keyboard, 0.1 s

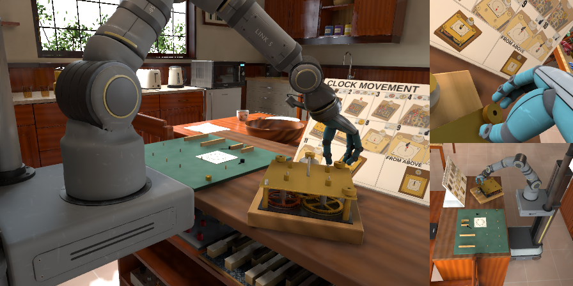R 283 218 681, 0 100 -2, 98 1 19, 32, tips 12 17 105, 20 61 106, 5 62 105. Base. Camera 323, 0 26 97, 100 -1 0

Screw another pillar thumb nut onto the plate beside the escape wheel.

> r1 q9 x1
